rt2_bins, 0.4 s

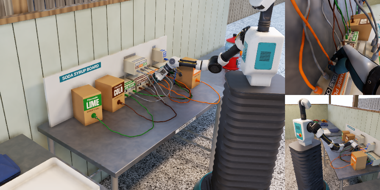R 594 -465 61, 46 -47 -75, 55 82 -17, 3, tips 15 34 124, 16 59 126, 7 45 62, -10 43 56, -22 42 51. Base. Camera 506 1775 1053, 8 -89 -44, -100 -9 1

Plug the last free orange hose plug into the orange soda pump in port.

0 133 124 129 129 128 135 254 127 132 126 129 123 125 128 128 128 128 128 128 128 128 128 128 128 128
